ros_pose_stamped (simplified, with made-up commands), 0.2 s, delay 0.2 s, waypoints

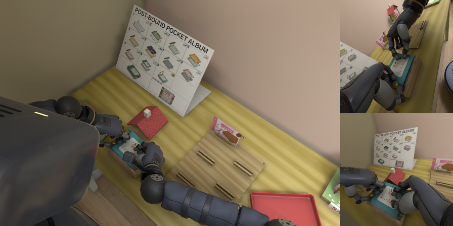R 406 103 89, 8 70 -71, 100 -9 1, 8, tips 15 35 124, 23 58 126, 6 58 125, -10 40 66, -21 39 60. L 413 195 67, -1 0 -100, -58 81 0, 11, tips 22 -28 107, 17 -65 108, 7 -45 64, -10 -42 57, -22 -41 52. Base. Camera 61 -177 896, 54 26 -80, 45 -89 2
right_pose: {position: {x: 0.4058, y: 0.1028, z: 0.0890}, orientation: {x: -0.682, y: -0.624, z: -0.286, w: 0.252}}
right_gripper: {position: 0.0081}
right_thumb: {thumb_x: 0.0150, thumb_y: 0.0351, thumb_z: 0.1240}
right_index: {index_x: 0.0234, index_y: 0.0582, index_z: 0.1257}
right_middle: {middle_x: 0.0065, middle_y: 0.0582, middle_z: 0.1249}
right_ring: {ring_x: -0.0098, ring_y: 0.0404, ring_z: 0.0664}
right_little: {little_x: -0.0213, little_y: 0.0394, little_z: 0.0599}
left_pose: {position: {x: 0.4130, y: 0.1952, z: 0.0668}, orientation: {x: 0.305, y: -0.952, z: 0.000, w: 0.005}}
left_gripper: {position: 0.0114}
left_thumb: {thumb_x: 0.0224, thumb_y: -0.0283, thumb_z: 0.1066}
left_index: {index_x: 0.0175, index_y: -0.0649, index_z: 0.1077}
left_middle: {middle_x: 0.0068, middle_y: -0.0446, middle_z: 0.0640}
left_ring: {ring_x: -0.0097, ring_y: -0.0418, ring_z: 0.0569}
left_little: {little_x: -0.0221, little_y: -0.0408, little_z: 0.0517}
base: {forward: 0.0000, left: 0.0000, turn_left: 0.000}

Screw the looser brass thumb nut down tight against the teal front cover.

right_pose: {position: {x: 0.4048, y: 0.1025, z: 0.0850}, orientation: {x: -0.686, y: -0.620, z: -0.282, w: 0.257}}
right_gripper: {position: 0.0099}
right_thumb: {thumb_x: 0.0150, thumb_y: 0.0350, thumb_z: 0.1240}
right_index: {index_x: 0.0233, index_y: 0.0581, index_z: 0.1250}
right_middle: {middle_x: 0.0054, middle_y: 0.0603, middle_z: 0.1266}
right_ring: {ring_x: -0.0098, ring_y: 0.0404, ring_z: 0.0667}
right_little: {little_x: -0.0208, little_y: 0.0394, little_z: 0.0597}
left_pose: {position: {x: 0.4136, y: 0.1973, z: 0.0673}, orientation: {x: 0.499, y: -0.866, z: -0.001, w: 0.002}}
left_gripper: {position: 0.0137}
left_thumb: {thumb_x: 0.0183, thumb_y: -0.0270, thumb_z: 0.1064}
left_index: {index_x: 0.0170, index_y: -0.0669, index_z: 0.1078}
left_middle: {middle_x: 0.0058, middle_y: -0.0437, middle_z: 0.0738}
left_ring: {ring_x: -0.0098, ring_y: -0.0402, ring_z: 0.0623}
left_little: {little_x: -0.0211, little_y: -0.0395, little_z: 0.0584}
base: {forward: 0.0002, left: 0.0000, turn_left: 0.000}
